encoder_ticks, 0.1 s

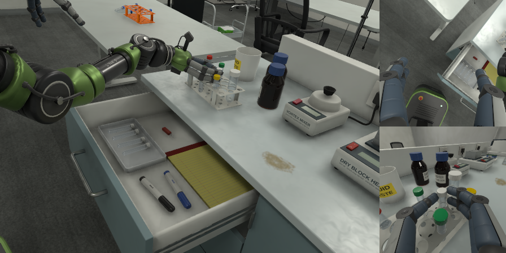R joints -20 40 53 -64 -36 162, 845 -147 223, 57 -79 -23, -80 -60 7, 15, tips 0 -16 145, 12 16 147, -12 15 147. L joints 9 18 136 44 -107 128, 544 211 319, 45 1 -89, 38 -91 18, 126, tips 0 75 145, 12 -74 147, -12 -74 147. Torso joints 388. Camera 159 -677 590, 62 56 -55, 71 -70 10
1824,2503,2652,1322,1641,3893,15,0,-16,145,12,16,147,-12,15,147,2150,2252,3590,2545,832,3505,126,0,75,145,12,-74,147,-12,-74,147,388

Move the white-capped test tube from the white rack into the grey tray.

1824,2503,2652,1322,1641,3893,7,0,-14,145,12,13,147,-12,10,147,2150,2252,3590,2545,832,3505,126,0,75,145,12,-74,147,-12,-74,147,388
